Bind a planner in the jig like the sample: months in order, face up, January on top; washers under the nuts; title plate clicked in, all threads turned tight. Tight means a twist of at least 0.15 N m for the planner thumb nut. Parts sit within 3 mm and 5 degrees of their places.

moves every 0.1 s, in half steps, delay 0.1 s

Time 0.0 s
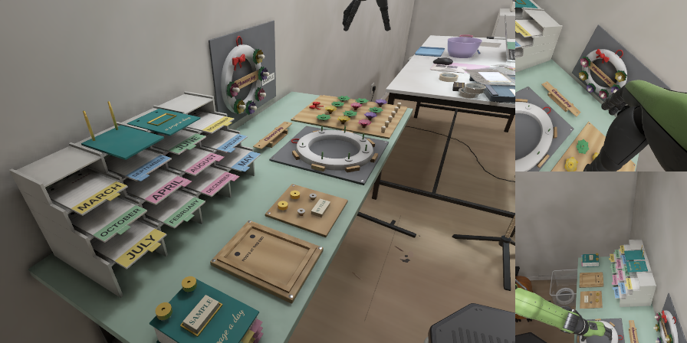C532 R578541514500600500406500534096t515488623i521606624m504606625r487607622e647439489

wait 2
Ri501500500r500489501
Ri502500500m501500500r500458494
Rm502500500r502436467
Rm502500500r503447447
Ri501500500r502475456
Rr501495477
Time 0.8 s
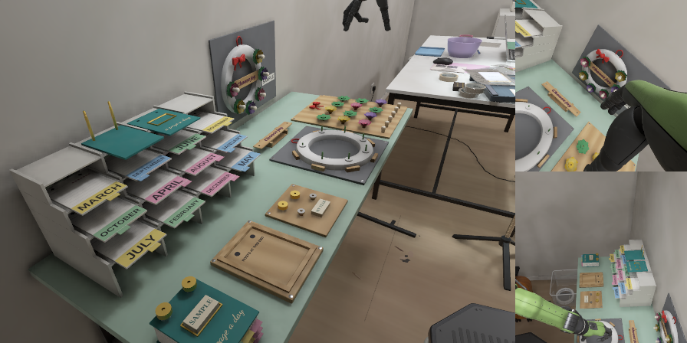C532 R578541514500600500406500534096t515488623i523606624m506606625r490540582e647439489

Rr500499493
Rt500501500i500499500m500499500r500500494
R516500509509492503500t500509501i500488501m500491500r500501496
R538498525525478505500t500511501i500485501m500488500
R558498536538470506500t500515501i500486501m500488500
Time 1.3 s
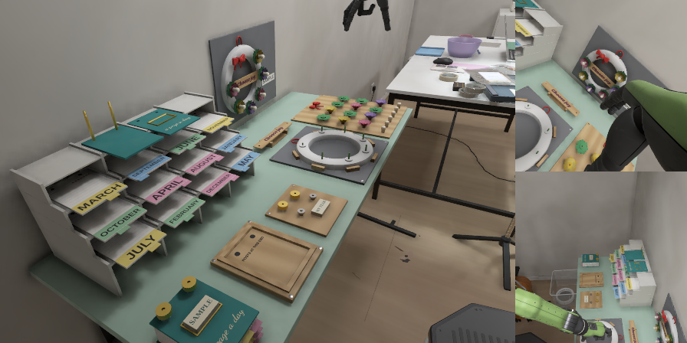C532 R580541516499600506404497529092t515493624i524598625m506602625r490540566e652440492

R568498537546466508500t500512500i500489500m500488500
R567498535549466506500t500513500i500489500m500488500
R559500530550470503500t500514500i500490500m500488500
R553502525550474500500t500513500i500489500m500488500
R549504523552476499500t500511500i500488500m500488500
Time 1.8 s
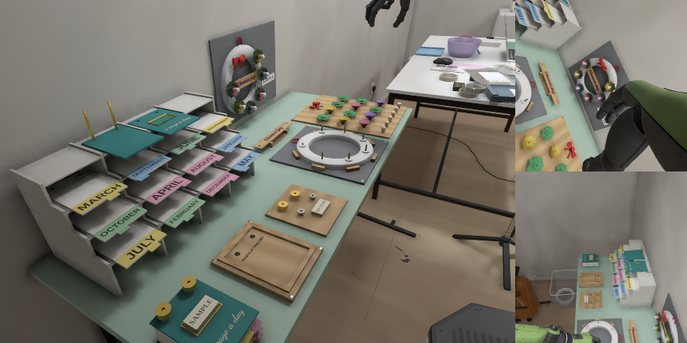C532 R597540527486588545401487496053t515513624i524580626m506583625r490540566e683452502

R543504522551480497500t500509500i500487500m500488500
R537506519550482496500t500509500i500488500m500488500
R530506516550486493500t500509500i500494500m500489500
R523506513550490488500t500508500i500495500m500495500
R514506510548492485500t500504500m500496500
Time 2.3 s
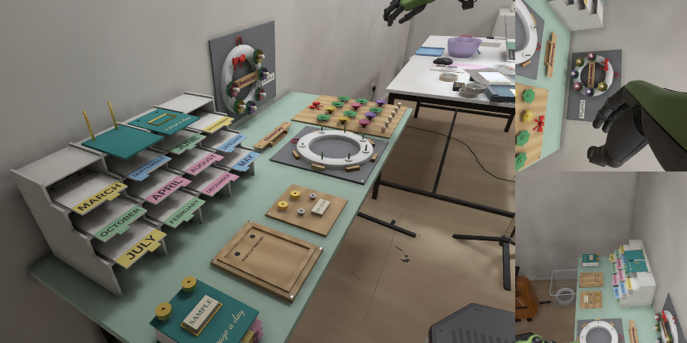C532 R607541533479559578403498476022t515527624i524564626m506565626r490540566e706480501

R506508508548494482500t500500499m500499500
R498508508546496479500t501507498i499495498m500494498r500500499
R489508509544498476500t500502500i500500499m500499500r501500500
R481508511540498471500i500501500r501500500
R471506507537498466500r500500501
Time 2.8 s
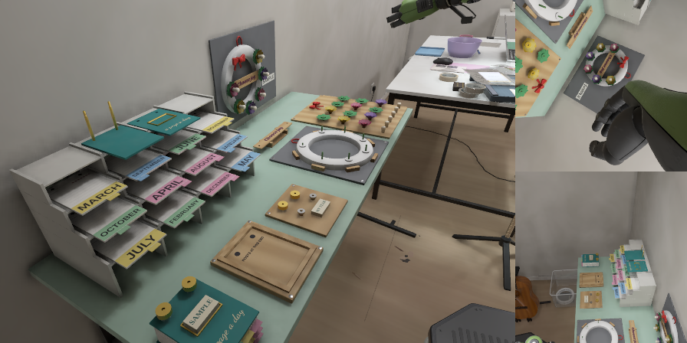C532 R607542537484526595407527477012t516533624i523560625m506560625r490540566e707515489

R461504507534498458500r499500500
R453502509530496451500
R447498511525494447500
R445494511522490442500
R441490513516484437500
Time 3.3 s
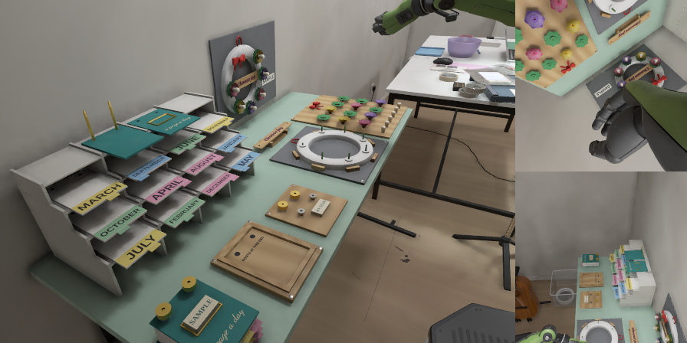C532 R594541540485504599433573487015t515532624i523562625m506562625r490540566e682536476

R440486514511480433500
R441482513506474433500
R444478513503470433500
R451472513497466435500
R457470514494462437500
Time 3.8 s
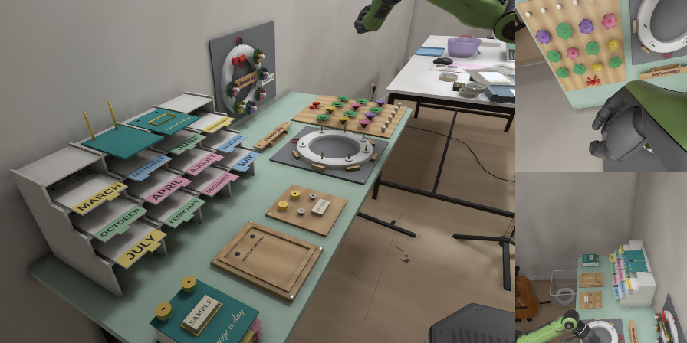C532 R579537543468513594487597482015t515532624i523562625m506562625r490540566e651531474

R466472511492464445500
R476476507491470458500
R488484503493480476500
R496492501498492489500
R500498500
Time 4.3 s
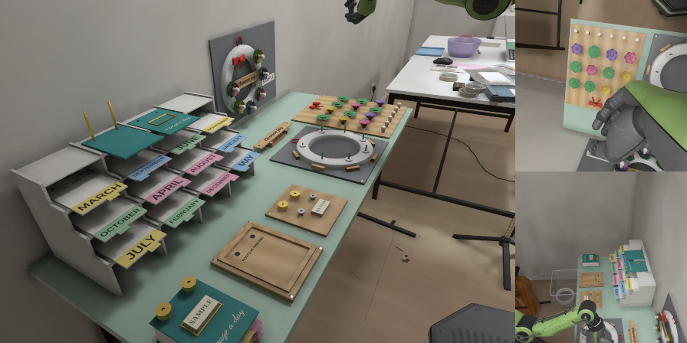C532 R571532545453535581530593477015t515532624i523562625m506562625r490540566e638520475

hold
hold
B500500502
B500500508
B500500517
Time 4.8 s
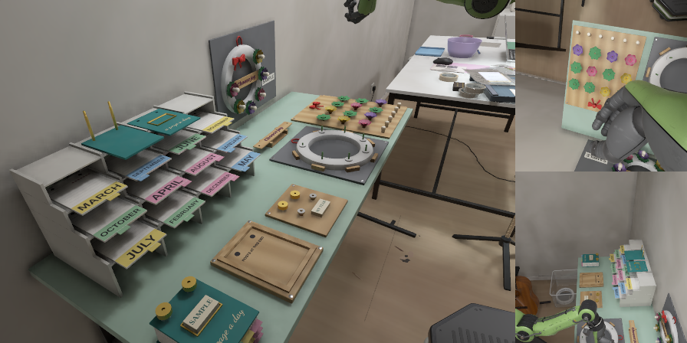C532 R570532544452535581530593478015t515532624i523562625m506562625r490540566e638520475

B500500526
R498500497500500500500 B500500534
B500500541
R498500497 B500500548
B500500554
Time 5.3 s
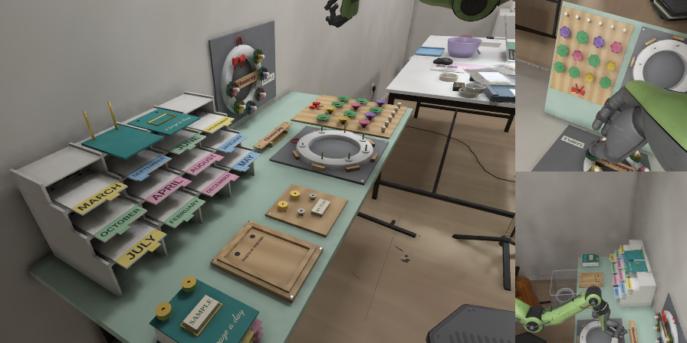C532 R547532526442535573533593482015t515532624i523562625m506562625r490540566e624520467

B500500560
R499498498 B500500565
B500500570
B500500574
B500500577
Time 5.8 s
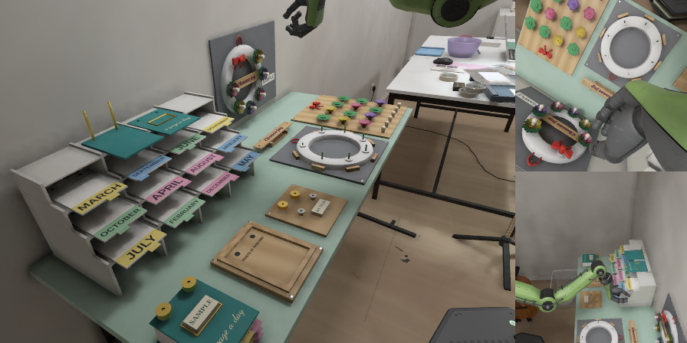C532 R513532486425535556537593491015t515532624i523562625m506562625r490540566e602520449

B500500579
R499500498 B500500581
R501500497500498500500 B500500582
B500500582
B500500580
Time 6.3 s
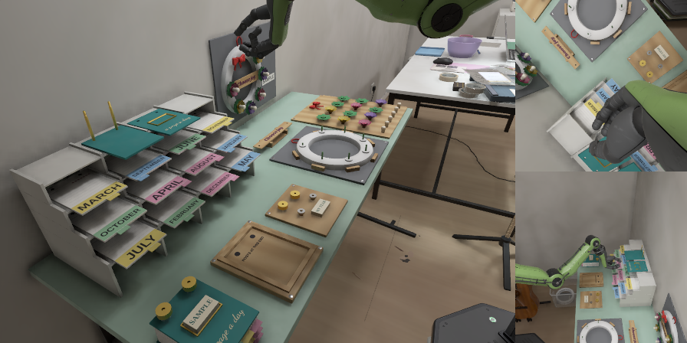C532 R486532428411535530538593503015t515532624i523562625m506562625r490540566e583520420

B500500578
B500500575
B500500572
B500500567
B500500562
